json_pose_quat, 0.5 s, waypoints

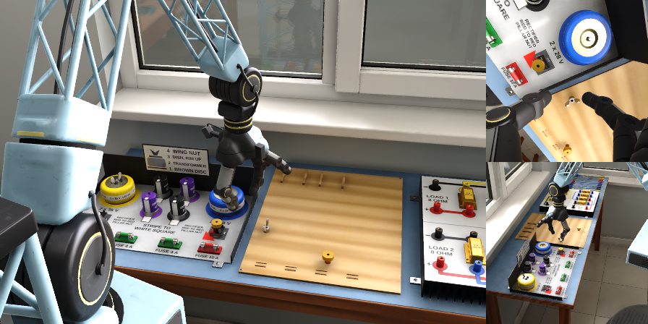R 631 51 93, 3 0 -100, 98 -20 3, 47, tips 0 -36 176, 30 124 157, 0 34 178, -30 124 157. Base. Camera -294 -512 841, 73 44 -52, 49 -87 -4
{"arm": {"position": [0.631, 0.051, 0.093], "rotation": [0.009, 0.773, 0.634, 0.012], "gripper": 0.047, "thumb": [0.000, -0.036, 0.176], "index": [0.030, 0.124, 0.157], "middle": [0.000, 0.034, 0.178], "ring": [-0.030, 0.124, 0.157]}, "base": [0.000, 0.000, 0.000]}

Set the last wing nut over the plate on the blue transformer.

{"arm": {"position": [0.639, 0.000, 0.086], "rotation": [0.011, 0.619, 0.785, 0.017], "gripper": 0.048, "ring": [-0.030, 0.125, 0.157]}}
